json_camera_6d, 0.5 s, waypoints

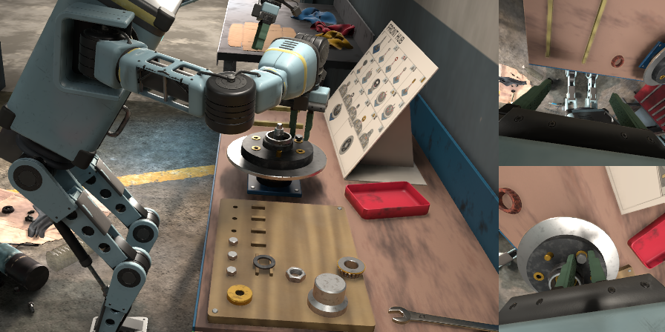R 123 -78 1406, -7 89 45, 96 18 -22, 24. L 25 -360 1721, -30 94 16, 8 19 -98, 110. Base. Camera 654, 7 -89 -45
{"right": {"position": [0.123, -0.078, 1.406], "rotation": [0.275, -0.416, 0.867, 0.959, 0.184, -0.215], "gripper": 0.024}, "left": {"position": [0.025, -0.360, 1.721], "rotation": [0.950, 0.282, 0.135, 0.082, 0.193, -0.978], "gripper": 0.110}, "base": [0.000, 0.000, 0.000]}

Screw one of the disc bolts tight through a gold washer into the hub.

{"right": {"position": [0.123, -0.078, 1.405], "rotation": [-0.112, -0.456, 0.883, 0.991, 0.014, 0.133], "gripper": 0.024}, "left": {"position": [0.025, -0.360, 1.720], "rotation": [0.950, 0.282, 0.135, 0.082, 0.193, -0.978], "gripper": 0.110}, "base": [0.000, 0.000, 0.000]}
